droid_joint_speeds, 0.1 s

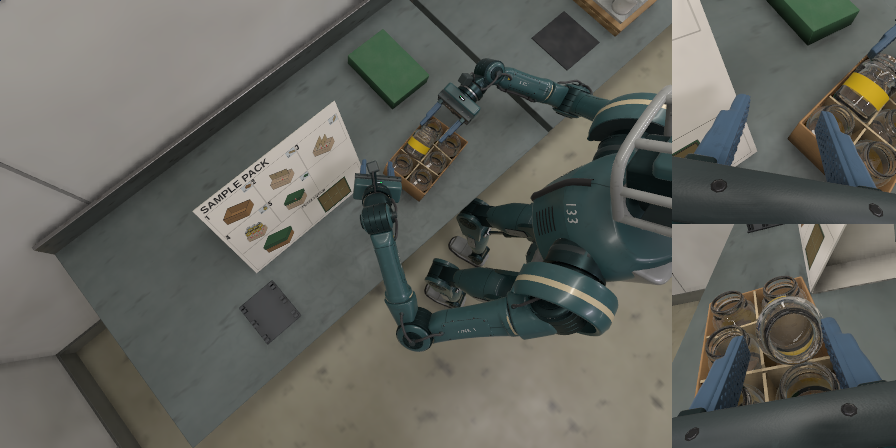R joints 16 36 -16 112 -87 63 -49, 444 -96 114, 25 91 -33, 97 -26 0, 60. L joints 42 35 -29 105 -103 72 -22, 522 95 166, 35 -73 -59, -90 -43 1, 55. Torso joints 394. Base. Camera 430 463 1121, 11 -19 -98, -86 -51 0

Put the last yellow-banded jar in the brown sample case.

[0.27, -0.05, -0.10, -0.30, 0.26, 0.32, -0.24, 0.45, 0.00, 0.00, 0.00, 0.01, 0.00, 0.00, 0.01, 0.50, 0.000, 0.000, 0.000, 0.00]
